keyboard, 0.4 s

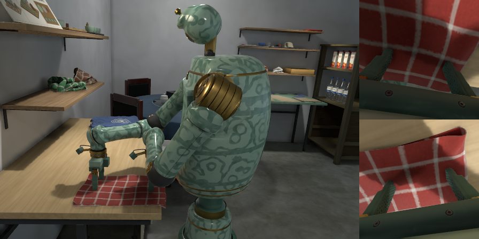R -322 583 1068, -2 100 -1, -2 1 100, 90. L -92 583 1081, -1 100 0, -3 0 100, 90. Base. Camera 1397, 1 26 97, 100 -5 0

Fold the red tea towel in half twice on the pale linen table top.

R> d9 w1 L> d9
